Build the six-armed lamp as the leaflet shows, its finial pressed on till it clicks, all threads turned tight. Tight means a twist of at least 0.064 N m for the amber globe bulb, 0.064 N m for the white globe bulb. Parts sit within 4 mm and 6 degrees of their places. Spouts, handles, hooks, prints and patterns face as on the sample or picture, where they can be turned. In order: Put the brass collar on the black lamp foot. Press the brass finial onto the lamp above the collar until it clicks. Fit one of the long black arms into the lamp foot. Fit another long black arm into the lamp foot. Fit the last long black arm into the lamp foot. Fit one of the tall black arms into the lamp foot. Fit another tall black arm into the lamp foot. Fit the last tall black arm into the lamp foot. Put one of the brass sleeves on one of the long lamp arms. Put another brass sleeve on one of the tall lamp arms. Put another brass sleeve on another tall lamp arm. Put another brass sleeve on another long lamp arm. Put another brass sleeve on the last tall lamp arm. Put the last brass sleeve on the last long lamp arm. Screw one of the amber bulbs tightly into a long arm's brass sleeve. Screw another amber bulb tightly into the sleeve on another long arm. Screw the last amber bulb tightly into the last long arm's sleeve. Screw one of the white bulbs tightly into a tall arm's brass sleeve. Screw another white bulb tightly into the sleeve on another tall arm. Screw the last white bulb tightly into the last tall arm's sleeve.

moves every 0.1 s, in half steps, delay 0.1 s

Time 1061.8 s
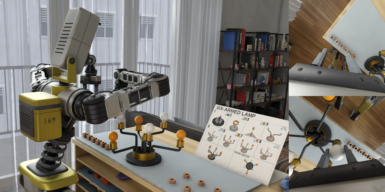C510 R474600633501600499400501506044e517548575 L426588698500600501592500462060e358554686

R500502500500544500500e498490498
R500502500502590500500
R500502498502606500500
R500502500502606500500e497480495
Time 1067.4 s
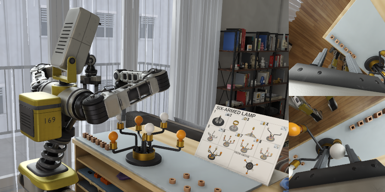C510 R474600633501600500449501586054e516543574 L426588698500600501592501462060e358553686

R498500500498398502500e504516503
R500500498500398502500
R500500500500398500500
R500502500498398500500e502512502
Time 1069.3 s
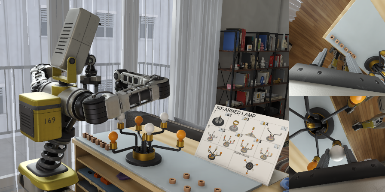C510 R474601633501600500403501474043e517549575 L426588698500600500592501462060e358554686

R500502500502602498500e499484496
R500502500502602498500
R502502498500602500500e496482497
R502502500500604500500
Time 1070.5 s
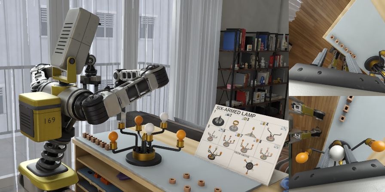C510 R474600633501600500539500592043e514538574 L426588698500600501592500462060e358554686

R502504500500602500500
R502504498502602500500e488476496
R502504498502602500500
R502504498500602500500
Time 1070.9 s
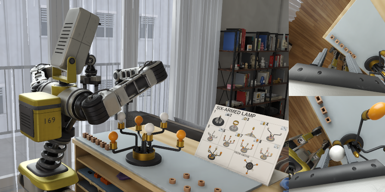C510 R474601633501600500596499529043e512532573 L426588698500600500592501462060e358554686

R502504500500602500500e484474500
R500502500500602498500
R500502498500602498500
R502502498502602500500e480472497
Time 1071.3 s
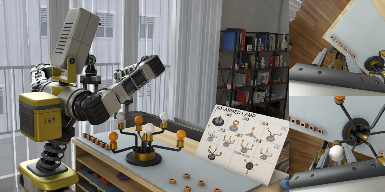C510 R474601633502600499593498462043e509528573 L426588698500600501592500462060e358554686

R502502498502602500500
R500502500500602498500
R500502500500602500500e474472500
R500500500502602500500
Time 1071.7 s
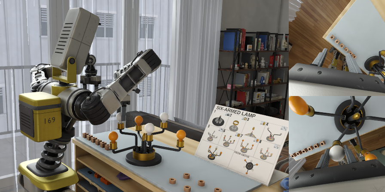C510 R474601633501600499539499408043e505522572 L426588697500600501592501462060e358554686

R500500498500602498500
R500500500500602498500e465470501
R500500500502594500500
R500500500502558500500
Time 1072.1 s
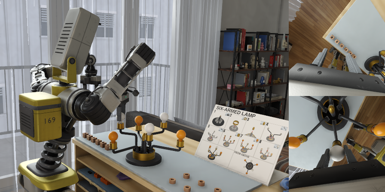C510 R475601633501600499455500411043e496515572 L426588698500600500592501462060e358553686

R500500500500520500510
hold
hold
hold
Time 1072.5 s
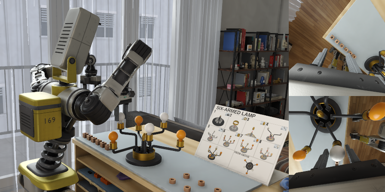C510 R474601633501600499440500420053e496514572 L426588698500600500592501462060e358554686

R500500500500492500500
R500500500500456500500
R500500500500418500500e524520500
R502500500498402500500
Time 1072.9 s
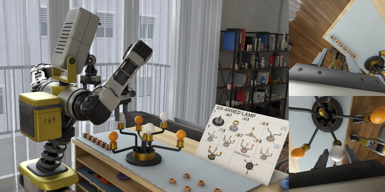C510 R474601633501600499452500412053e497515572 L426588698500600500592500462060e358554686

R500500500498398500500
R500500500498398502500e526526502
R500500500498398502500
R500500500500398500500
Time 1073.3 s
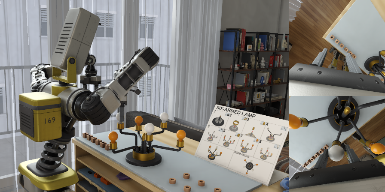C510 R475601633501600499536499407053e505523572 L426588698500600501592500462060e358553686

R500502500500398500500e520526501
R500500500498398500500
R500500502498398500500
R500500502498400502500e516524502
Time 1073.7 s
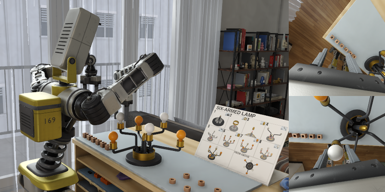C510 R474601633502600499591498459053e510529573 L426588698500600500592500462060e358554686

R500500500498400502500
R498500500500398500500
R498502500500398500500e512522502
R500500500498398500500
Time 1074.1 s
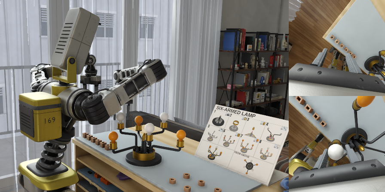C510 R474601633501600500594499534053e513534573 L426588698500600501592500462060e358554686

R500500500498398500500
R500500500498398500500e508520503
R500500498498398502500
R500500500500398502500e508518501
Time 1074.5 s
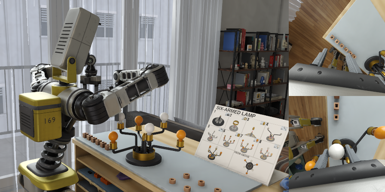C510 R474601633502600500543500590053e515540574 L426588698500600500592501462060e358554686

R500500500500398500500
R500500500500398500500
R500502500498398500500e503518505
R500500500498398500500
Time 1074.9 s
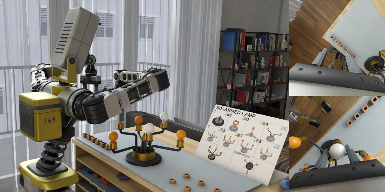C510 R474601633501600500476500597053e516543574 L426588698500600501592500462060e358553686

R498500500498398500500
R500500500500398502500e504514501
R500500500500398502500
R500500498498398500500
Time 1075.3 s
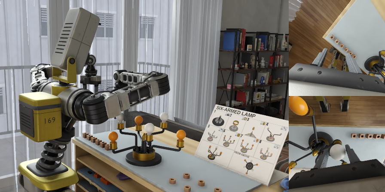C510 R474601633501600500410501544053e517547575 L426588698500600500592501462060e358554686

R500502498498398500500e502510502
R500500500500398500500
R500500500500406500500
R500500500498442502500
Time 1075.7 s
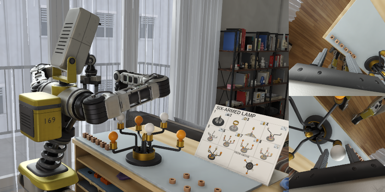C510 R474601633501600500403501478053e517549575 L426588698500600501592500462060e358554686

R500500502500480500500
R500500500500496500500
hold
hold
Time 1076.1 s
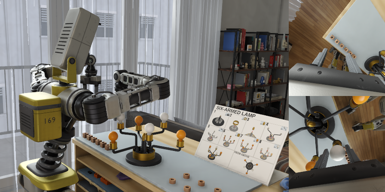C510 R474601633501600499412501453053e518551576 L426588698500600501592501462060e358554686

R500500502500502500488
hold
R500500500
hold
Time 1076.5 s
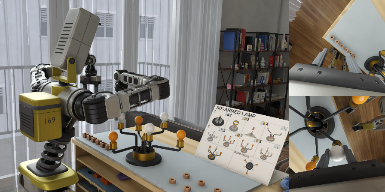C510 R474601633501600499412500453044e517551576 L426588698500600500592501462060e358554686

hold
hold
R500500500500542500500
R500500500502586500500e498486498
R500500500502602498500
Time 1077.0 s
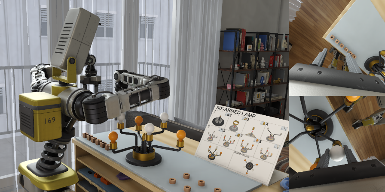C510 R474601633501600499403500474044e518551576 L426588698500600501592500462060e358554686

R500502500500602498500
R500502500500602500500e496482497
R500502500500602500500
R502502498502602498500
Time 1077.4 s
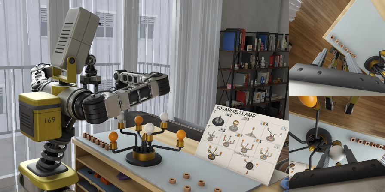C510 R474601633501600500413501549044e517547575 L426588698500600501592500462060e358553686

R502502498500602498500e497482495
R502502500500602500500
R502504500500602500500
R502504498500602498500e492480499
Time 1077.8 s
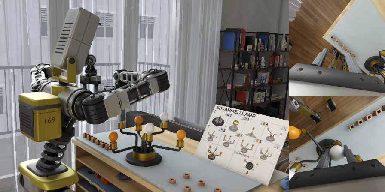C510 R474601633501600500472500596044e516543574 L426588698500600500592500462060e358554686

R502504498500602498500
R502504498500602500500e492480499
R502504500500602500500
R502504500500602500500
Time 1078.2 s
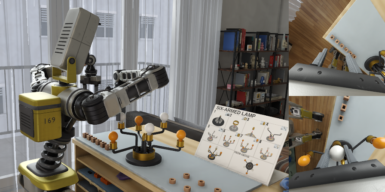C510 R474601633501600500548499588044e515539574 L426588698500600501592500462060e358554686

R502504498500602500500e490478498
R502504498500602500500
R502504498500602498500
R502504498500602500500e486476498
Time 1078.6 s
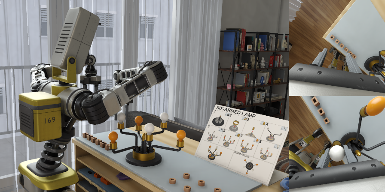C510 R474601633502600500598498520044e512534574 L426588697500600501592500462060e358553686

R502504498500602500500
R500502500502602498500
R500502500502602498500e482472499
R502502498500602500500
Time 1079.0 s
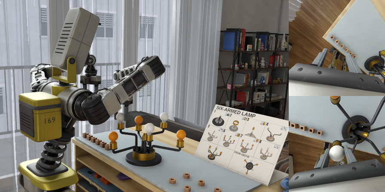C510 R474602633502600500584498445044e509528573 L426588698500600500592500462060e358553686

R502502498500602500500e480472497
R500502500502602498500
R500500500502602498500
R500500500500602500500e474472498
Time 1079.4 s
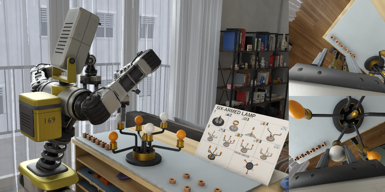C510 R474602633502600500530499405044e505523573 L426588698500600500592501462060e358554686

R500500500500602500500
R500500500502602498500e468470499
R500500500502594498500
R500500500500558500500
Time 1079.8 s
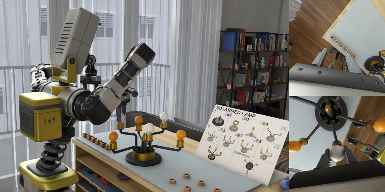C510 R475602633501600499455500411044e499517572 L426588698500600500592501462060e358554686

R500500500500520500500
hold
hold
R500500500500500500510
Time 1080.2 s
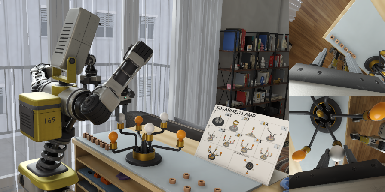C510 R474602633501600499440500420044e497515572 L426588698500600501592501462060e358554686

hold
hold
hold
R500500500500492500500
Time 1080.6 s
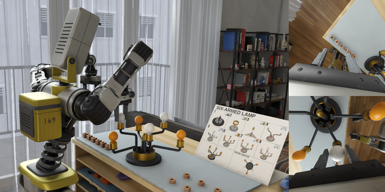C510 R474602633501600499440500420054e497515573 L426588698500600501592501462060e358554686

R500500500500456500500e510508500
R500500500500418500500
R500500500498400500500
R502500500498396502500e528528502
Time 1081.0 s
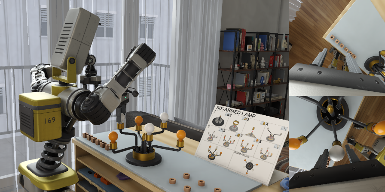C510 R474602633501600500479500402054e500518572 L426588698500600501592500462060e358554686

R500500502498396502500
R500500500500398500500
R500500500500398500500e522528501
R500500500498398500500
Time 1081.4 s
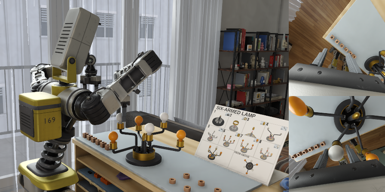C510 R475602633501600500554499416054e506524573 L426588698500600501592500462060e358554686

R500500500498398500500
R500500500498396502500e516524502
R500502500498396502500
R500500500498398500500
